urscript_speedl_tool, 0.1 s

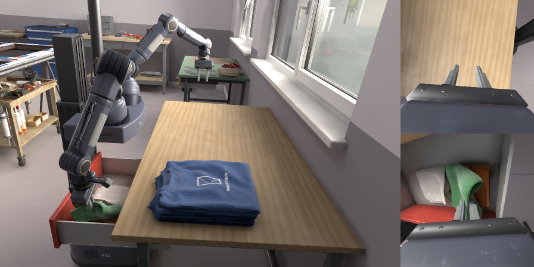R -347 658 790, 0 95 31, -1 31 -95, 9. L 41 409 1744, 0 91 -42, -100 0 1, 40. Base. Camera 1421, 3 41 91, 100 -7 0

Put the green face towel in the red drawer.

speedl(in_tool([0.002, 0.059, 0.032, -0.08, 0.01, 0.00]), a=5) # right
rq_move(241) # right
speedl(in_tool([0.000, 0.000, 0.000, 0.00, 0.00, 0.00]), a=5) # left
rq_move(162) # left
set_base([0.000, 0.000, 0.00])
